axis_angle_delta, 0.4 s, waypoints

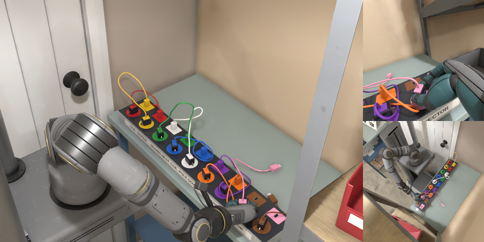R 351 -271 923, 61 56 -56, 69 -72 3, 10, tips 13 23 104, 13 54 105, 6 38 53. Base. Camera -251 -778 1838, 48 59 -65, 78 -62 1

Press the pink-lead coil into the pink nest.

position: 0.0 0.0 -0.4; gripper: 0.0; thumb: 0.3 2.8 -1.2; index: 0.6 -2.8 -1.3; middle: 0.0 0.0 0.0
base: 0.0 0.0 0.0
